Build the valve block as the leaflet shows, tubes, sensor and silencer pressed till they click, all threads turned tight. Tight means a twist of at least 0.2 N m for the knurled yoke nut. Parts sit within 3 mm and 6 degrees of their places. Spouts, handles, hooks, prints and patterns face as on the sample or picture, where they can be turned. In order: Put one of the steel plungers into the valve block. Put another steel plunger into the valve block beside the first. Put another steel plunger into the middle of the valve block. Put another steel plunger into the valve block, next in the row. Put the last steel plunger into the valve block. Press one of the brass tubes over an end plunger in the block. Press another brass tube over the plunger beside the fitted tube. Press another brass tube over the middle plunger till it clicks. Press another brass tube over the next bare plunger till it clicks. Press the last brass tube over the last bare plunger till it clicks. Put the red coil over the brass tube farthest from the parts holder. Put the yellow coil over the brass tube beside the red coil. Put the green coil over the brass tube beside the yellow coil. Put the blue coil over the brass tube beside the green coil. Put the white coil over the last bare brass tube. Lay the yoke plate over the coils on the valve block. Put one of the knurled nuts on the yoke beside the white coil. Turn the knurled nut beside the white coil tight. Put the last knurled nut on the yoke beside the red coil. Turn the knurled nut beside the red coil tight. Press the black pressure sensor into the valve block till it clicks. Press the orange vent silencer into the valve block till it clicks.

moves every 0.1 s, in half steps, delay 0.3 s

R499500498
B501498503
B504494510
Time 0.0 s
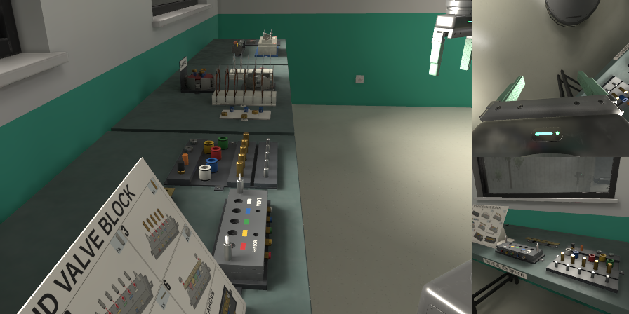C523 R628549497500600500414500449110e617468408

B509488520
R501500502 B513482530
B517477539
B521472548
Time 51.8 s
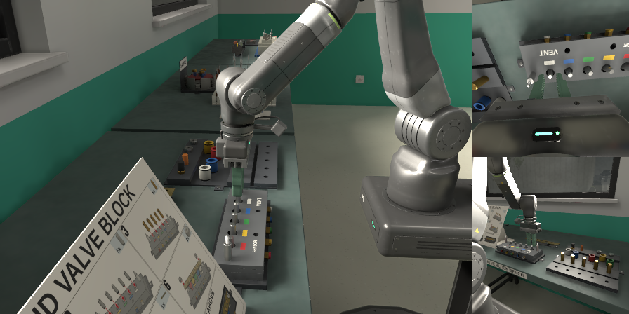C523 R499603452500600500489500401024e563476454

R504504587
R505528600
R505534600
R505536600
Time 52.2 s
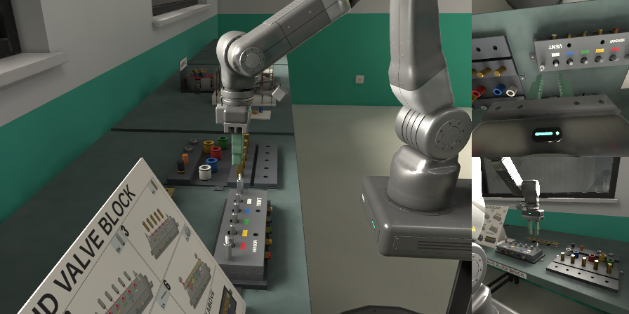C523 R500588459500600500489500401031e572472459

R506536596
R506536588
R505536575
R502528552
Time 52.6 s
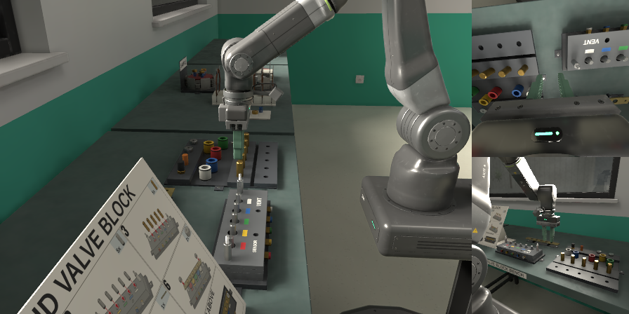C523 R500595481500600500489500401031e567474467

R502520527
R504510509
hold
hold
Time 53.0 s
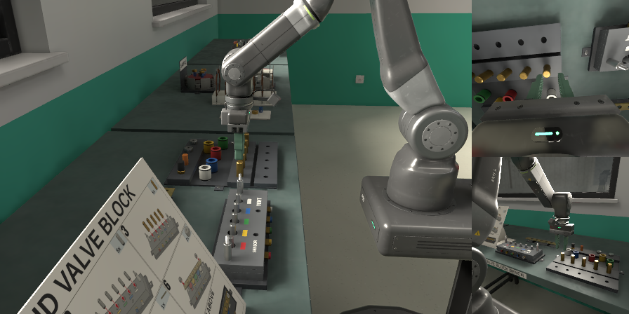C523 R501603497500600499489499401031e560477474

hold
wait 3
R500498498
hold
hold
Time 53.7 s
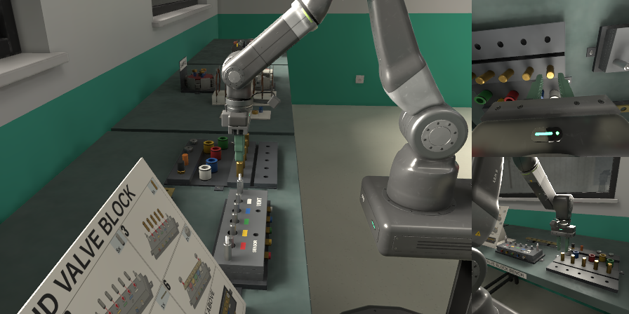C523 R501604499500600500489500401031e559477474

hold
R502506500
R502516500
R502526500
R502532500
R500528500
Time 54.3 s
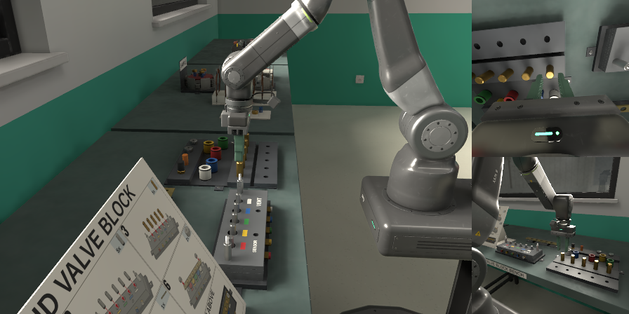C523 R501605499500600500489500401031e559478474

R502518499500500500469
R502508499
R502502499
R502500500
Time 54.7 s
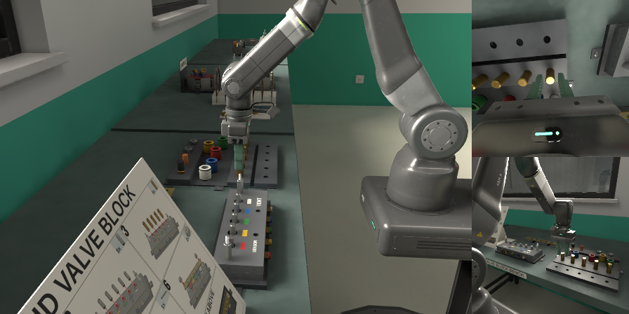C523 R501611499500600500489500401031e554480475

hold
hold
R502488499
R502472499
R503446497
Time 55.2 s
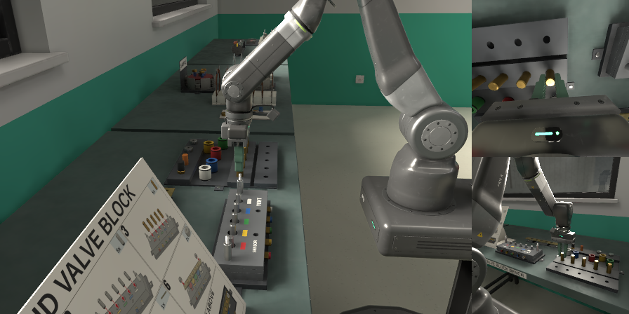C523 R501612499500600500489500401017e553481475

R500428490
R498428458498500500500
R497440427
R495452408498500501500
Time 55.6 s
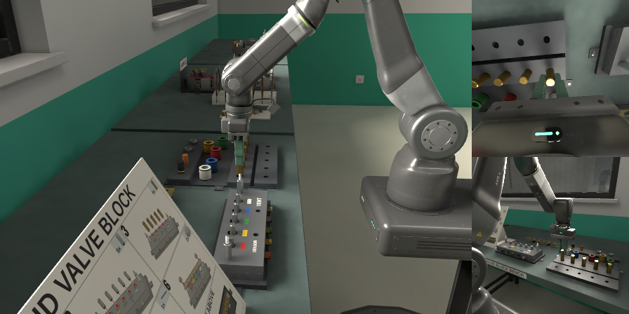C523 R501606498500600500489500401017e558478474

R495458402496500501500
R495464400
R495470400496500501500
R494480398494500501500
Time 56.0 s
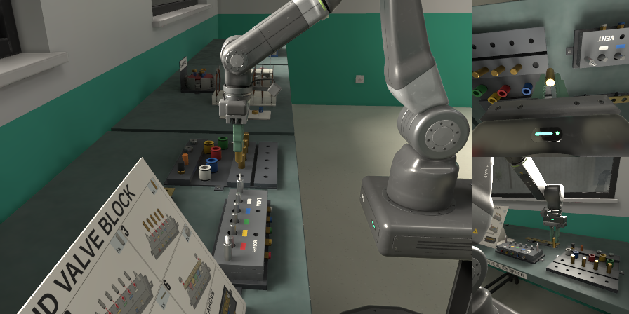C523 R500593484500600499489499401017e568473468

R494492398
R494502398496500501500
R494508396496500501500
R494508396494500501500
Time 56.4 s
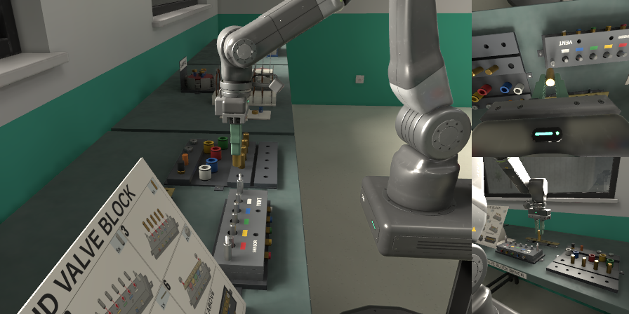C523 R499586462499600496489496401017e573472461

R494510396
R494512398496500501500
R493514400496500501500
R495520410496500501500
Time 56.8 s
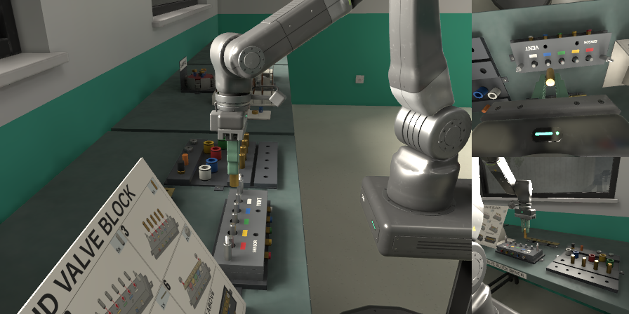C523 R497588439499600494489494401017e571473453

R497528427496500501500
R498530458
R499526485
R502514500
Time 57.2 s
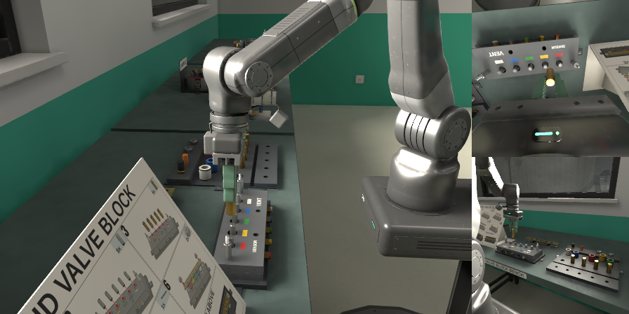C523 R495590419499600492489492401017e567477444

R503502503
hold
hold
hold
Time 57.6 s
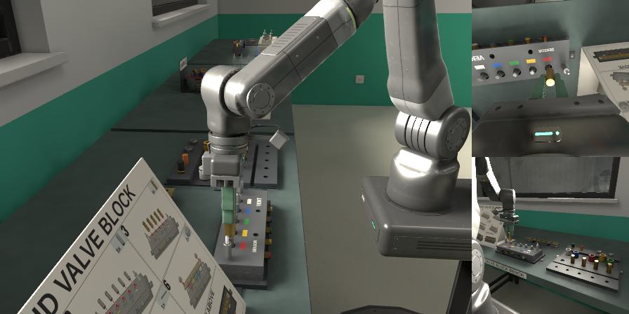C523 R495597411499600490489490401017e563479440

hold
R501498504
hold
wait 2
R502508500
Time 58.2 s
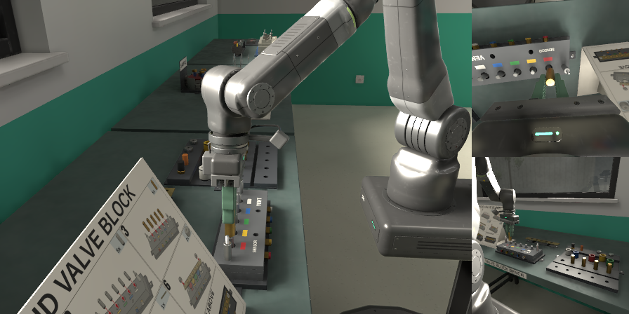C523 R495597411499600490489490401017e563479440

R502518500
R502522500
R503520503
R503514503
R501508502
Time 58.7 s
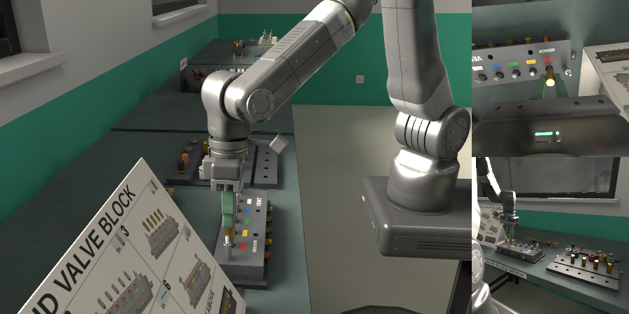C523 R495600411499600490489490401017e562480439

R501504504
R503502505
R503502503504500501500
R502502500508500500500
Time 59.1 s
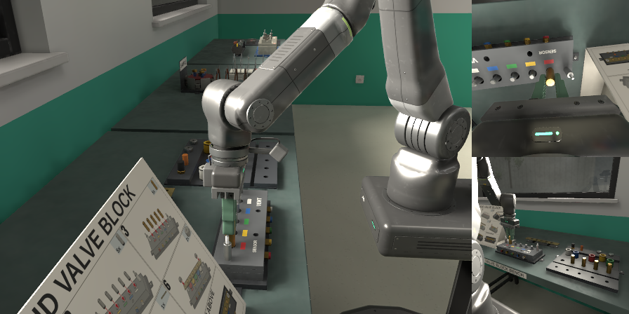C523 R495603411499600490489490401017e561481438

R500502500
hold
hold
hold
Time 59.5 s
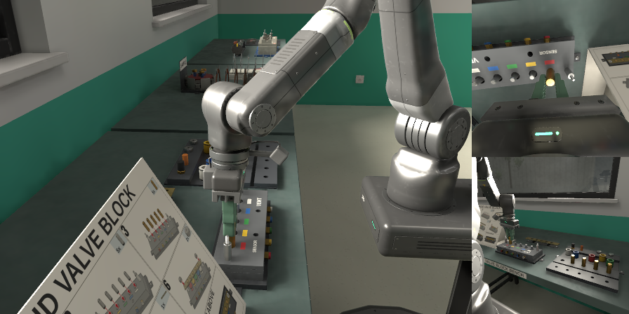C523 R495604411499600494489494401017e560482437

R502500500506500499500
R502504499513500499500
R502510499
R502512500
R501520502500500500500
